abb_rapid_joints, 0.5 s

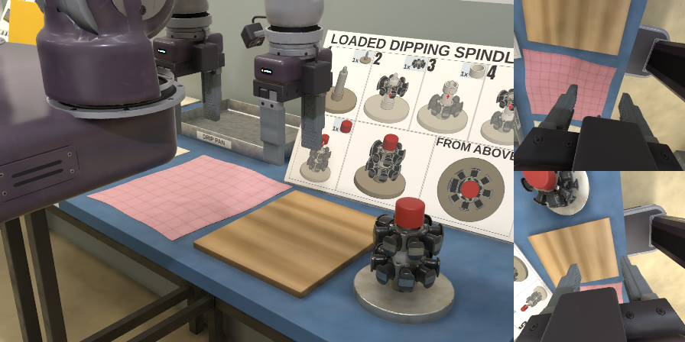R joints 3 2 42 121 -1 16 89, 305 -208 192, 0 0 -100, -100 2 0, 63. L joints -38 25 16 121 0 18 -53, 308 -9 191, 0 0 -100, -100 1 0, 66. Torso joints 776. Base. Camera -260 -681 466, 67 64 -38, 68 -73 -2
T_ROB_R: MoveAbsJ [3.2,2.1,41.7,120.7,-0.9,15.7,88.8], vmax, fine, tool0;
T_ROB_R: g_MoveTo 63.1;
T_ROB_L: MoveAbsJ [-37.8,24.9,16.2,120.6,0.5,18.5,-53.1], vmax, fine, tool0;
T_ROB_L: g_MoveTo 66.0;
Set_torso [775.9];
Set_base [0.0,0.0,0.0];

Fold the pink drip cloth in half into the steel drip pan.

T_ROB_R: MoveAbsJ [3.7,2.2,41.7,120.7,-0.7,15.7,88.0], vmax, fine, tool0;
T_ROB_L: MoveAbsJ [-38.2,25.1,16.1,120.3,0.4,18.8,-52.6], vmax, fine, tool0;
Set_base [52.3,118.7,-0.4];
